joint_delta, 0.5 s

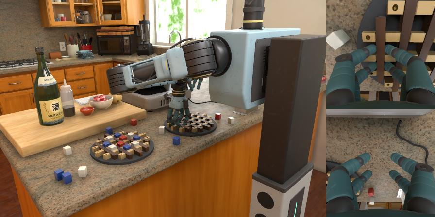R joints 102 43 -111 86 -80 78 -52, 534 -235 119, -1 0 -100, 3 -100 0, 34, tips 19 -25 131, 19 25 131, -19 25 131, -19 -25 131. L joints 72 29 -94 115 -110 86 -1, 354 42 30, 0 0 -100, 3 -100 0, 11, tips 19 13 130, 19 -14 131, -19 -14 130, -19 13 131. Torso joints 791. Base. Camera -426 784 469, 73 -61 -32, -65 -76 -2

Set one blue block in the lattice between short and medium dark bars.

R501500500501500500501501t500500500i500500500m500499499r500500500 L526548551561586541525520t500510501i500490501m500490501r500511500 B500500500
